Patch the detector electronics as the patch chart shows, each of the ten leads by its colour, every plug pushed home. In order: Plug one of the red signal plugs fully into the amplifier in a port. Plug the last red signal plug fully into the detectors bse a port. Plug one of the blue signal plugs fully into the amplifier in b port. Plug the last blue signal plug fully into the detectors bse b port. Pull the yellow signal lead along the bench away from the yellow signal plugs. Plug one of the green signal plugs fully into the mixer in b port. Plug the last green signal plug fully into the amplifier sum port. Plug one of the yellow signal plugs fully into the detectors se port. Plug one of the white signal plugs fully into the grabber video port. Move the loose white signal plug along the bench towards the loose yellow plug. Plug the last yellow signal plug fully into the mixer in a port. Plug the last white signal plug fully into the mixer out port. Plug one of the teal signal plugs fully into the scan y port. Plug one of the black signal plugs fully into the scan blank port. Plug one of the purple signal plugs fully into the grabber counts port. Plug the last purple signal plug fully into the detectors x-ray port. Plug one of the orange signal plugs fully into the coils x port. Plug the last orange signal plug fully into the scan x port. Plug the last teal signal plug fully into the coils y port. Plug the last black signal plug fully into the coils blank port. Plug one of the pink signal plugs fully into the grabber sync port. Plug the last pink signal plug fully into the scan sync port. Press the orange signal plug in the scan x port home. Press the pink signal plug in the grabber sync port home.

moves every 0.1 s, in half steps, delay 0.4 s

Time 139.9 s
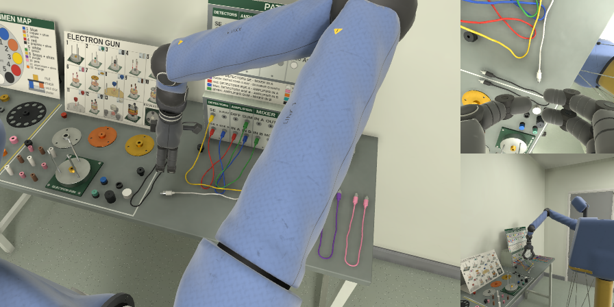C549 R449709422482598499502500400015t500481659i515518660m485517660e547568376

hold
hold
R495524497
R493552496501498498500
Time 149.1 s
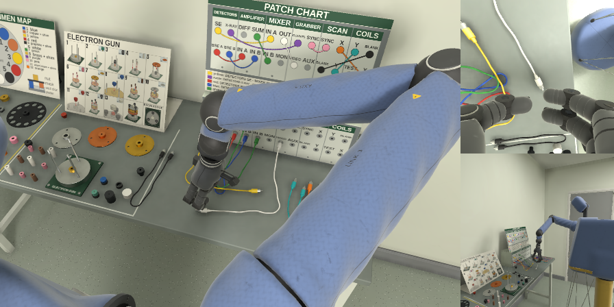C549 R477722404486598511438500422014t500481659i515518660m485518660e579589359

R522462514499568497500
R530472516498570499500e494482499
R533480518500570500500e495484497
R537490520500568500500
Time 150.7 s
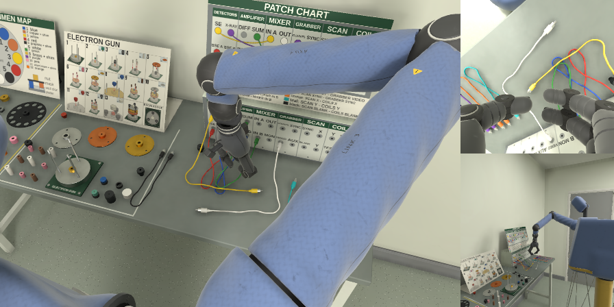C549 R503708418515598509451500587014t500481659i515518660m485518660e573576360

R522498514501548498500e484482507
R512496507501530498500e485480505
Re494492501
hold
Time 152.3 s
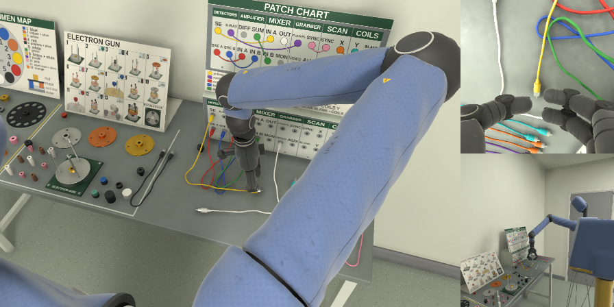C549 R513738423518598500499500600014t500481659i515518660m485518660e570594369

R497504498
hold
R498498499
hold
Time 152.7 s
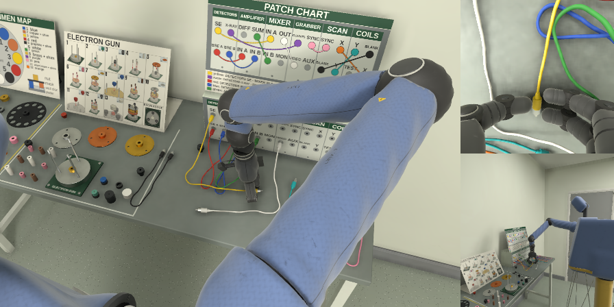C549 R514747423517598500499500600014t500481659i515518660m485518660e572602370

Rt500506500i500495500m500495500
hold
Rt500506500m500495500
Rt500499500i500495500m500499500
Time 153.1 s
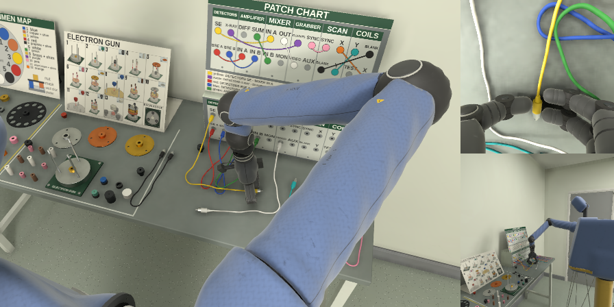C549 R513747423517598501498500600014t500481659i515517660m485518660e572603370

Ri500495500
Rt500500499i500499500m500498499
Rt500504498i500500499m500497498
Ri500500498m500496498
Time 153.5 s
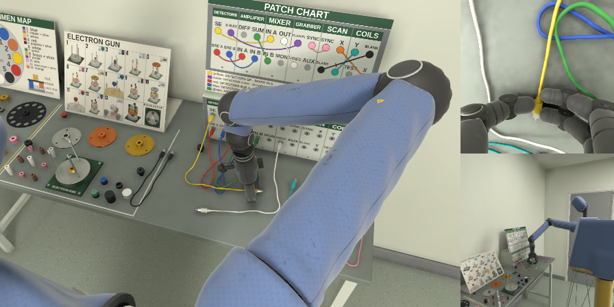C549 R513747423517598501499500600006t500486659i515514660m485514661e572603370

Rt500504498
Rt500504498i500498499
Rm500496498
Rt500505498i500497499m500495498
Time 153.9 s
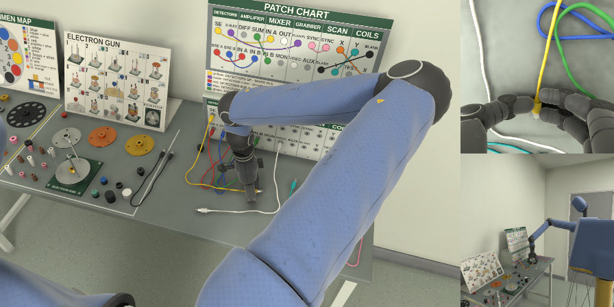C549 R513747423517598501499500600006t500485659i515512660m485514660e572603370

hold
R498494499500498500500
R498488499
R498478499500490500500
R497466498502470501500
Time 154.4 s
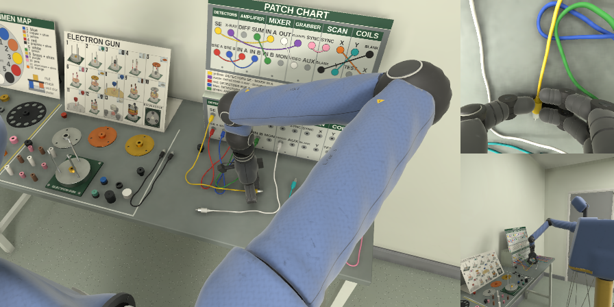C549 R513747423518598501498500600005t500485659i515512659m485514661e572603370

R497450501503452502500e518464476
R500434507503442502500e519450469
R501424522502438504500e518446467
R501422543502436504500e518450467
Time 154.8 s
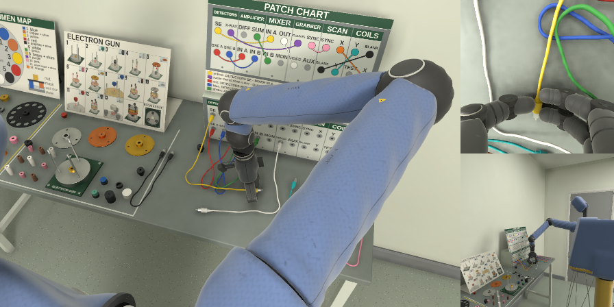C549 R514745423517598502492500600005t500486659i515512660m485514661e573600368

R502430560503434502500e511458474
R503442575503434502500e505470484
R505452583503436502500e501480491
R504460588502438504500e497486498
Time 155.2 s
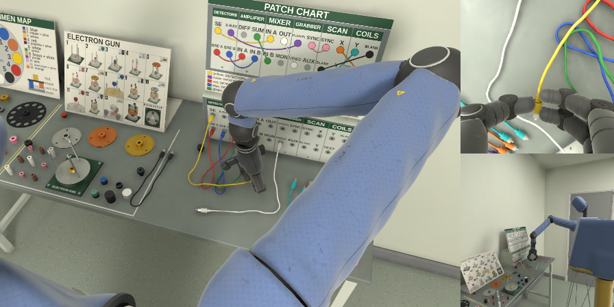C549 R514733425514599509457497590005t500486659i515512660m485514661e576591363

R504468580503442502500e492492505
R503476570503452502500e493500507
R504486554503464502500e492504509
R503496537
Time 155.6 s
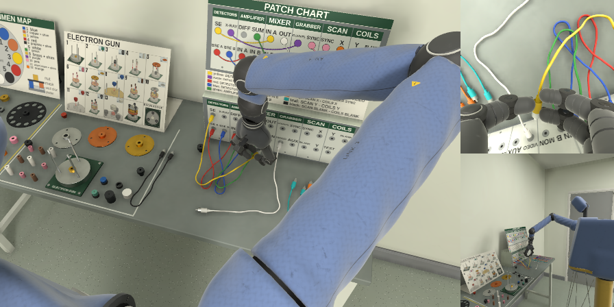C549 R515720443505599516417495556005t500486659i515512660m485514661e576582360

R501498524503494499500
hold
hold
hold
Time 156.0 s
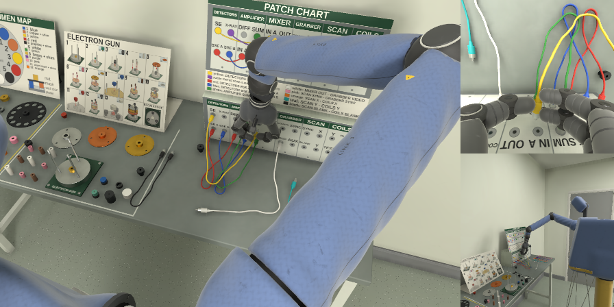C549 R516717456498598518405493529005t500486659i515512660m485514661e574581361

hold
R501498506503496499500
R503498511504492500500
R503498514
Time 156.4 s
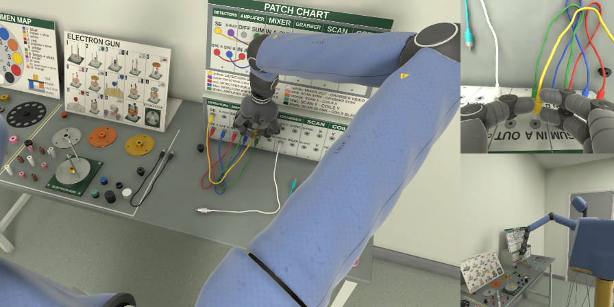C549 R516717459498598519404493527005t500486659i515512660m485514661e574582362

R503496511
R500496512
R500494514
R502494515
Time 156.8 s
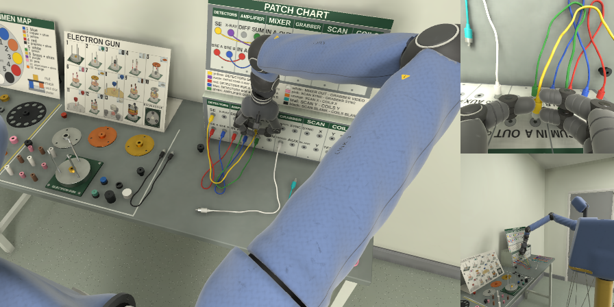C549 R517717461497598520403492523005t500486659i515512660m485514661e574582362

R502494513
R501494510
R503494511
hold
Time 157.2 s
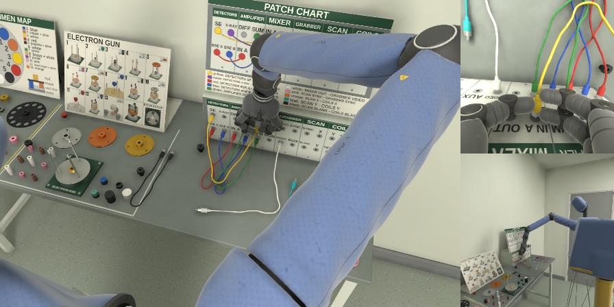C549 R517717463497598520403492523005t500485659i515512659m485514661e573583363

hold
hold
hold
R500494504t500503498i500498499m500497498
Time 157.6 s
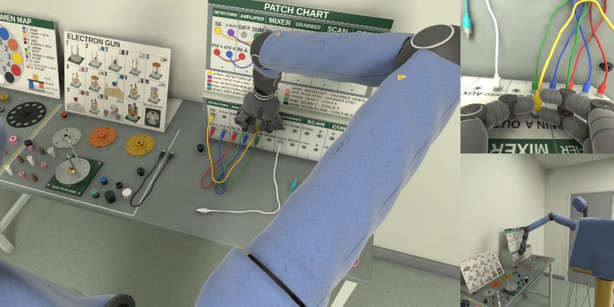C549 R518717464496598520403492523006t500485659i515512660m485514661e573583363

R498494499t500500499i500499500m500499500
R497494493499504502500t500498500i500502500m500502500
R494494487498508503500t500497500i500503500m500503500e505502496
R488496478498510503500t500496500i500505500m500505500e505500496
R484498473499508502500m500503500
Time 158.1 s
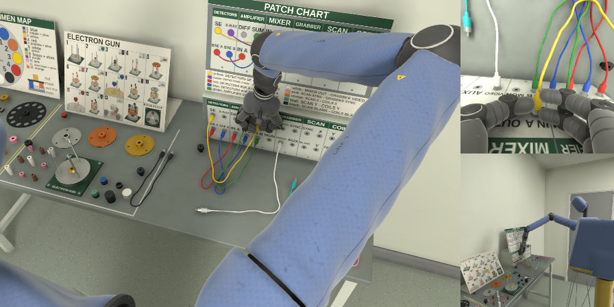C549 R518717464496598520403492523006t500485659i515512660m485514661e573583363

R481498481
R484500492m500500499
R490498505
R497498512
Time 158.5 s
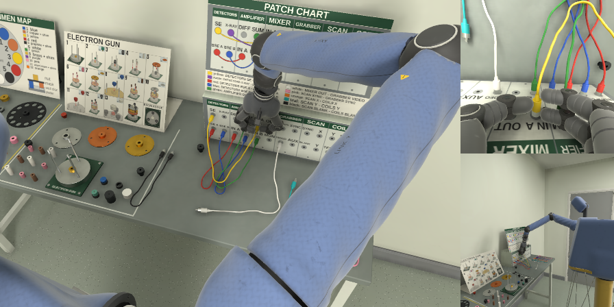C549 R517716461495598520404490528013t500482659i515515660m485517661e574582362

R502496513
R501494510502500501500t500501499
R502492513
R502494513
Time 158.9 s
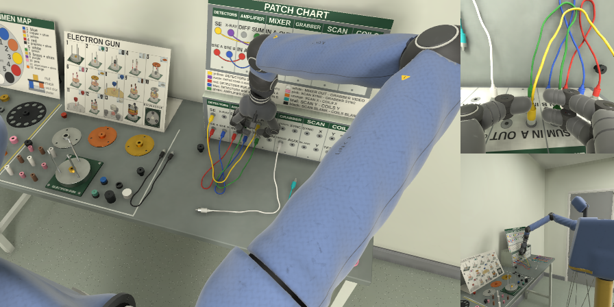C549 R515717460496598520405490529015t500480659i515517660m485518660e574583363

hold
hold
R500490496t500502499
R500486481
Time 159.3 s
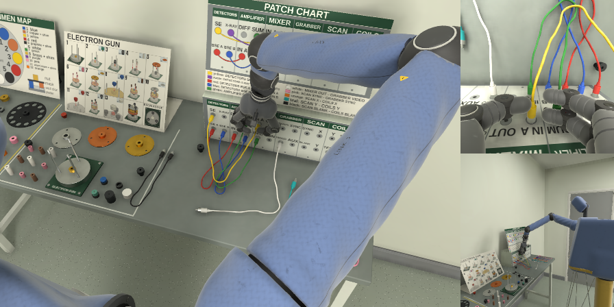C549 R515717462495598519405489529015t500480659i515517660m485517660e573583363

R500468474
R496454476500496500500t500500501e507474481
R482460468501480498500e506474483
R467482451499460497500e507482485
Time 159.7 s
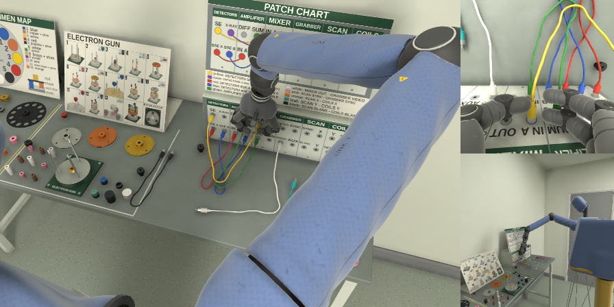C549 R515716461495598520405489529014t500481658i515517660m485517660e575583362

R457496440502446497500e511486483
R454498438502442497500e508484484
R451498432502438497500e507486485
R451496432500436496500e517506484
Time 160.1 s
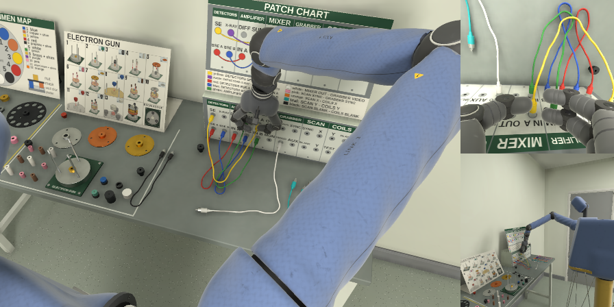C549 R514710456494598520403490524014t500481659i515517660m485517660e576578358

R451496432502434497500e524520484
R451498432501432498500
R451496434499432497500
R450496433500432496500
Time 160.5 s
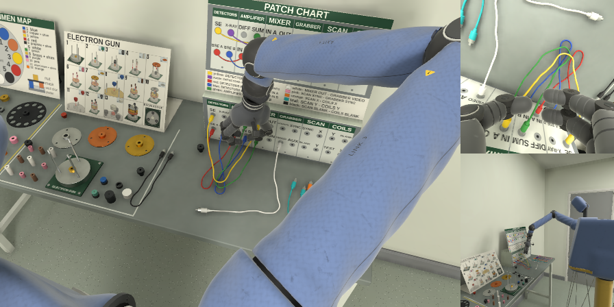C549 R504709442489598518403493477014t500481659i515517660m485517660e579574354

R449496435502434497500e489482503
R451496434502436497500e485480505
R451496434499438497500e483482508
R451496434499440497500e482486510
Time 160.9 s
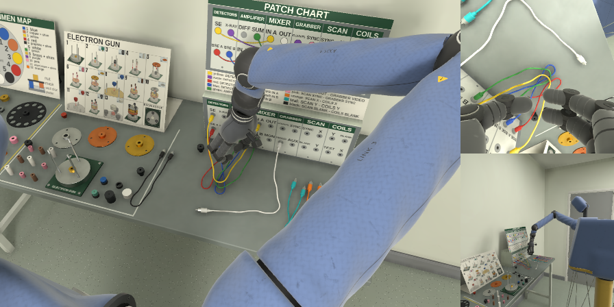C549 R494709427484598512426496433014t500481659i515517660m485517660e580573352

R458498443501444498500e479484511
R466498456501450498500e481488512
R480496476501470498500e491496506
hold
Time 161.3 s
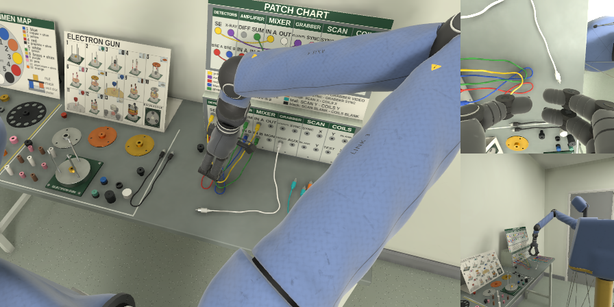C549 R485709415482598507459499409014t500481659i515517660m485517660e577569353

hold
hold
R495524497498500499500
R492554495498498499500
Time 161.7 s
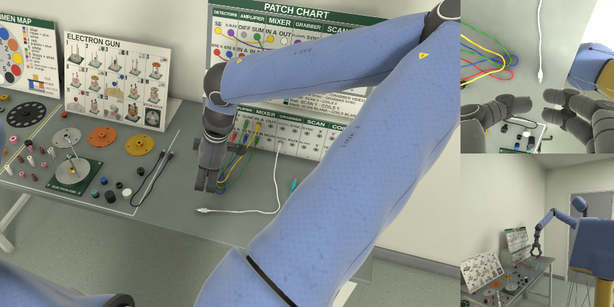C549 R478709406483598502492501400014t500481659i515517660m485517660e573566355

R490582494e497558536
R492596495500498500500e496568537
R494602494e496576537
R494602494502498501500e499580532
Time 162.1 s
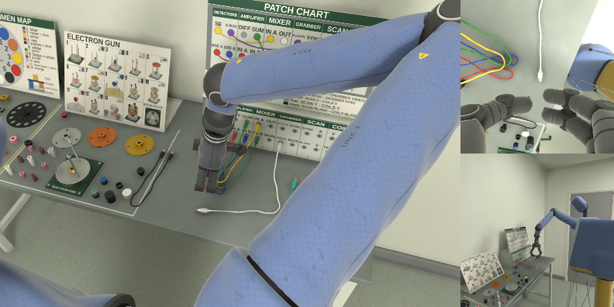C549 R478712406483599501492500400014t500481659i515517660m485517660e572570358

R495582497e511584521
R498562496e525590506
R499544497e531586496
R498534499e525576494
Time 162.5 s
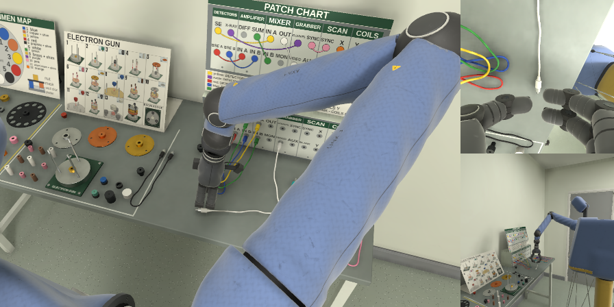C549 R477730405483599500493499400014t500481659i515517660m485517660e570580365

R498516499e512546496
R497504498e507520497
hold
hold
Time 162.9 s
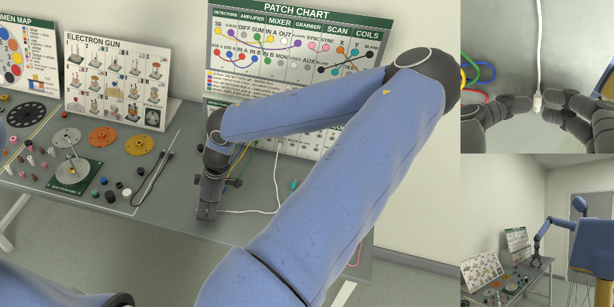C549 R477746405482598500494499400014t500481659i515517660m485517660e574601367

hold
Rt500505499i500496500m500495500
hold
Rt500505500i500496500m500495500
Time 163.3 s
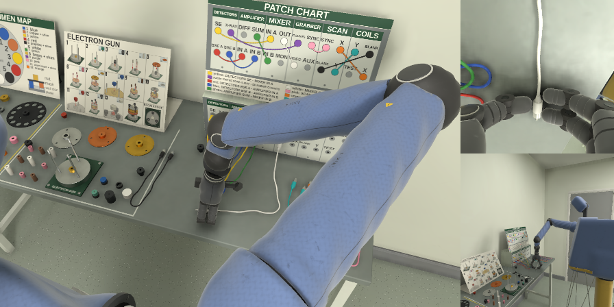C549 R477747405483598501494500400014t500481659i515517660m485517660e575603367

Rt500499500i500496500m500499500
Ri500495500m500500499
hold
Ri500495500
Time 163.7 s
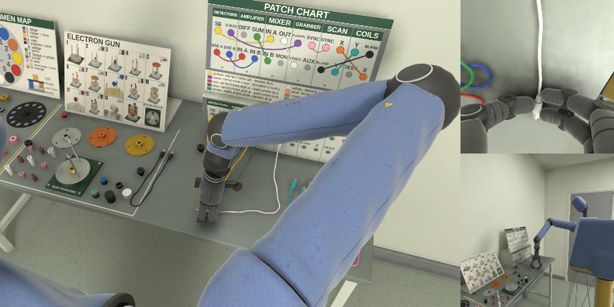C549 R477747405482598501494500400007t500485659i515514660m485514661e575603367

Rt500501500i500500499m500499500
Rt500503499i500499499m500497500
Rt500504498m500497499
Ri500498499
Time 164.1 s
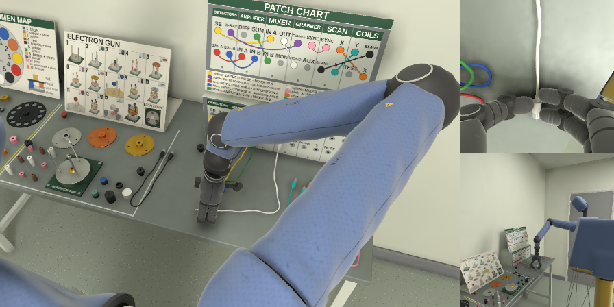C549 R477747405483598501494500400007t500483659i515510660m485514660e575603367

Ri500497499
Rt500504498m500497498
Ri500497498m500496498
Rt500505498i500496498
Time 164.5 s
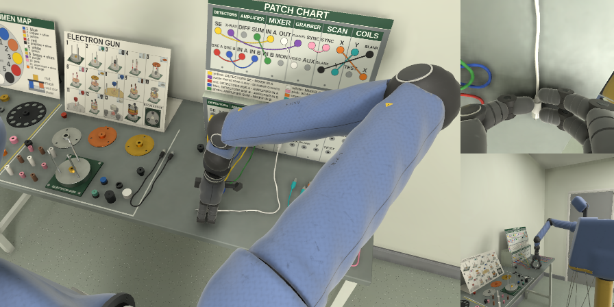C549 R477747405483598501494500400005t500484658i515510660m485514660e575603367

R498494499
R498488499
R498476499500506500500
R497462498500516500500
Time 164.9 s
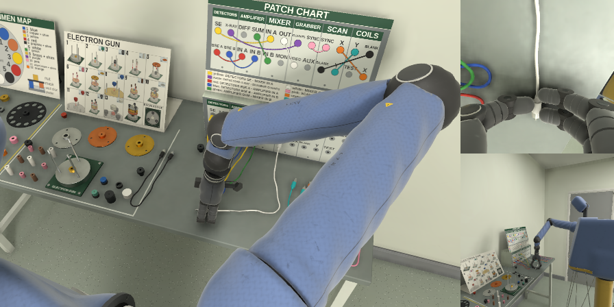C549 R477747405483598501494500400005t500484658i515510660m485514660e575603367

R497444498499528502500
R498426499497540501500
R500410500497548501500e519452469
R501402503499554502500e517444466
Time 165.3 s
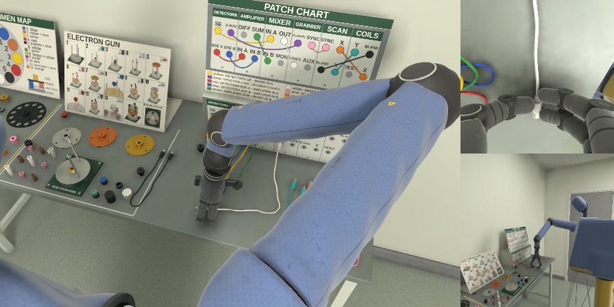C549 R477743405482598502489500401005t500485659i515510660m485514660e576601365

R515404514499558502500
R532416532497560501500
R549438550496560502500
R561464564496562502500e526494469
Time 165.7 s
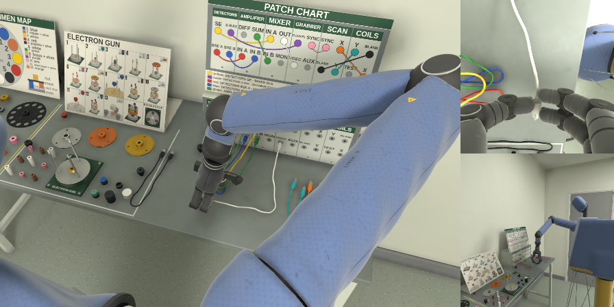C549 R477728405482598506462499408005t500485659i515510660m485514660e579594361

R570484569497562501500e521502478
R572492570499562502500e515506483
R570494569499560502500
R572494570500560500500
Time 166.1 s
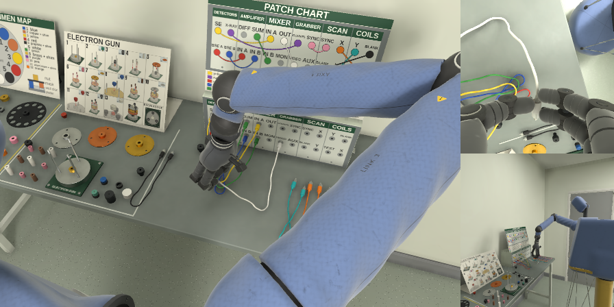C549 R487713415485598512422496437005t500485659i515510660m485514660e585586352

R573494572500558500500
R572494570500556500500e501510503
R573496572500554500500e497512508
R568500573500550500500e494514513
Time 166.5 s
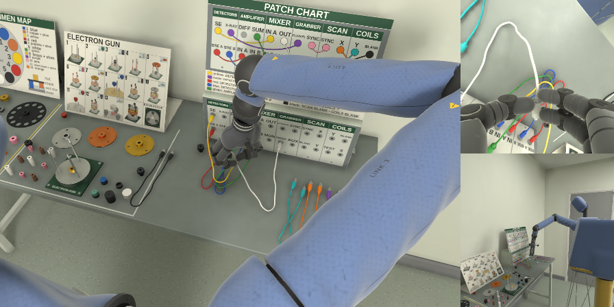C549 R503712430489598516403493477005t500485659i515510660m485514660e587587349

R558508566500540500500e490520520
R543516555500524500500e489524521
R526522542501510498500e490524520
R514522527e488518519
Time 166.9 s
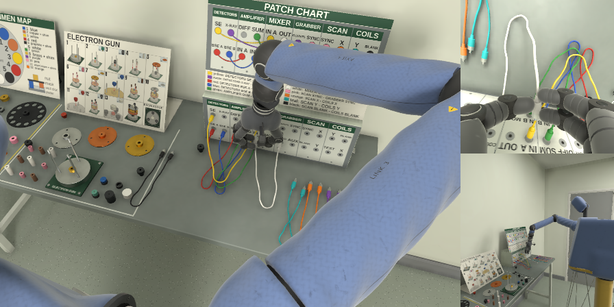C549 R517711444494598518401492511005t500485659i515510660m485514660e587589350

R503516514
hold
hold
hold
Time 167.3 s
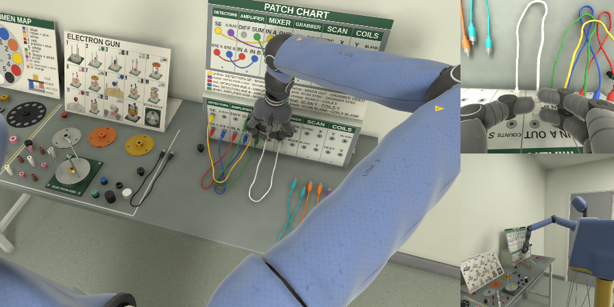C549 R526716455497598518404492527005t500485659i515510660m485514660e585593355

hold
hold
R496496500
hold
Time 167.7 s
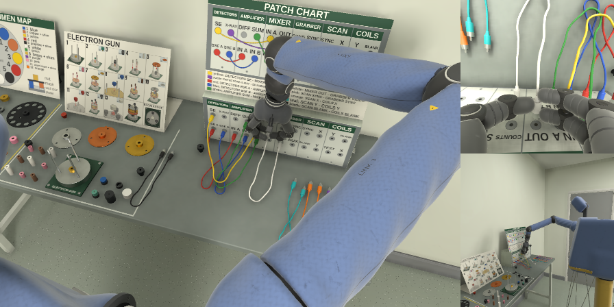C549 R526717456497598518404492527005t500485659i515510660m485514660e584593355

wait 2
R500496504500498500500
R500496512500496500500
R500496514
R502496513
R503494511
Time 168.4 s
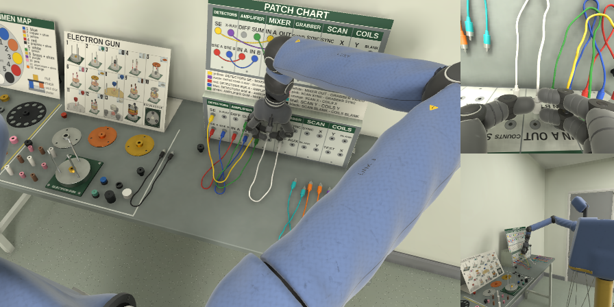C549 R526717456497598518404492527005t500485659i515510660m485514660e584593355

R502494513
R502492515
R500494514
R500494512
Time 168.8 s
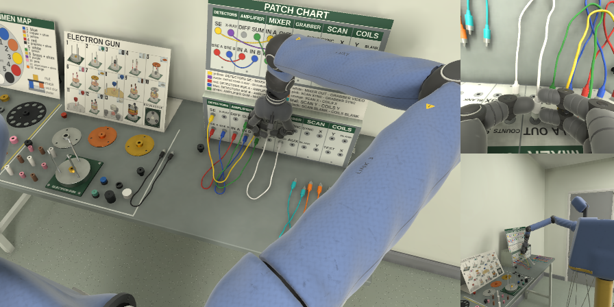C549 R527717459497598518404492525005t500485659i515510660m485513660e583593357

R501494510
hold
hold
R500496504t500503498i500497499m500498499
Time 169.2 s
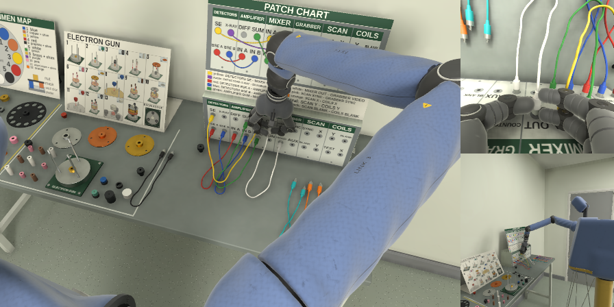C549 R527717461497598518403492525005t500484659i515510661m485513660e582594357

R499496502t500501500i500499500m500499500
R498494496502502501500t500498500i500502500m500502500
R493494489502506504500t500497500i500503500m500503500
R489496476502506504500t500495500i500505500m500505500
R484496469501504503500t500498500i500506500m500503500
R482496477
